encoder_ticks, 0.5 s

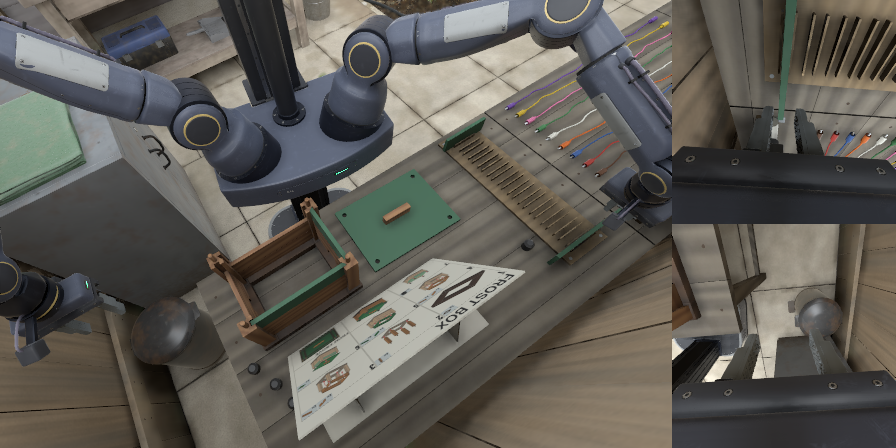R joints 80 22 48 100 -39 59 -26, 340 -499 201, 0 0 -100, 17 -99 0, 56. L joints 43 57 32 56 -70 71 -82, 544 564 114, -6 34 -94, -99 -16 0, 23. Torso joints 582. Base. Camera 646 -93 777, -46 11 -88, 39 92 -9
2955,2293,2598,3187,1609,2716,1751,56,2537,2700,2413,2690,1251,2850,1120,23,582,0,0,2048

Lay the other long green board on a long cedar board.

2956,2291,2599,3187,1612,2717,1749,56,2545,2786,2394,2661,1213,2792,1147,23,580,0,0,2048
